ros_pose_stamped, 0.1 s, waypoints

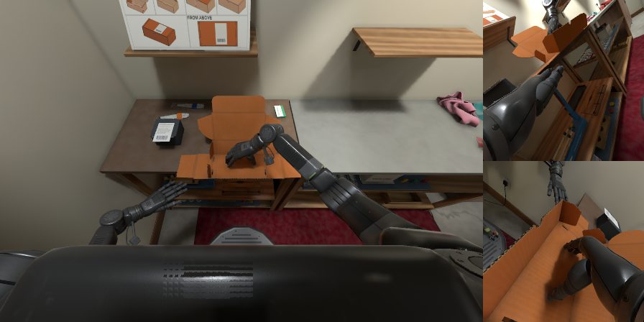R 431 0 775, 1 3 -100, -6 100 3, 96, tips 15 -12 122, 21 105 125, 5 106 125, -12 107 121, -28 104 102. L 279 308 678, 31 -36 -88, -57 67 -47, 30, tips 55 -104 75, 27 -143 97, 4 -154 102, -17 -141 102, -40 -123 85. Base. Head 0 58. Camera 61 0 1411, 52 0 -85, 0 -100 0
right_pose: {position: {x: 0.4308, y: 0.0004, z: 0.7749}, orientation: {x: -0.028, y: 0.999, z: 0.017, w: 0.006}}
right_gripper: {position: 0.0960}
right_thumb: {thumb_x: 0.0147, thumb_y: -0.0124, thumb_z: 0.1224}
right_index: {index_x: 0.0214, index_y: 0.1047, index_z: 0.1246}
right_middle: {middle_x: 0.0046, middle_y: 0.1061, middle_z: 0.1254}
right_ring: {ring_x: -0.0124, ring_y: 0.1068, ring_z: 0.1215}
right_little: {little_x: -0.0279, little_y: 0.1043, little_z: 0.1022}
left_pose: {position: {x: 0.2792, y: 0.3083, z: 0.6784}, orientation: {x: -0.333, y: 0.911, z: -0.229, w: 0.085}}
left_gripper: {position: 0.0296}
left_thumb: {thumb_x: 0.0551, thumb_y: -0.1038, thumb_z: 0.0749}
left_index: {index_x: 0.0267, index_y: -0.1431, index_z: 0.0972}
left_middle: {middle_x: 0.0044, middle_y: -0.1537, middle_z: 0.1022}
left_ring: {ring_x: -0.0171, ring_y: -0.1414, ring_z: 0.1019}
left_little: {little_x: -0.0396, little_y: -0.1229, little_z: 0.0851}
base: {forward: 0.0000, left: 0.0000, turn_left: 0.000}
head: {pan: 0.000, tilt: 1.013}

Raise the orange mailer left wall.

right_pose: {position: {x: 0.4298, y: -0.0016, z: 0.7631}, orientation: {x: -0.022, y: 1.000, z: -0.004, w: -0.002}}
right_thumb: {thumb_x: 0.0151, thumb_y: -0.0106, thumb_z: 0.1231}
right_index: {index_x: 0.0215, index_y: 0.1060, index_z: 0.1241}
right_middle: {middle_x: -0.0003, middle_y: 0.1085, middle_z: 0.1265}
right_ring: {ring_x: -0.0124, ring_y: 0.1069, ring_z: 0.1215}
right_little: {little_x: -0.0280, little_y: 0.1047, little_z: 0.1018}
left_pose: {position: {x: 0.3003, y: 0.3084, z: 0.6769}, orientation: {x: -0.337, y: 0.912, z: -0.224, w: 0.066}}
left_gripper: {position: 0.0297}
left_thumb: {thumb_x: 0.0560, thumb_y: -0.1030, thumb_z: 0.0750}
left_index: {index_x: 0.0267, index_y: -0.1432, index_z: 0.0971}
left_middle: {middle_x: 0.0044, middle_y: -0.1537, middle_z: 0.1023}
left_ring: {ring_x: -0.0173, ring_y: -0.1443, ring_z: 0.0979}
left_little: {little_x: -0.0399, little_y: -0.1229, little_z: 0.0846}
base: {forward: 0.0000, left: 0.0000, turn_left: 0.001}
head: {pan: -0.005, tilt: 1.006}
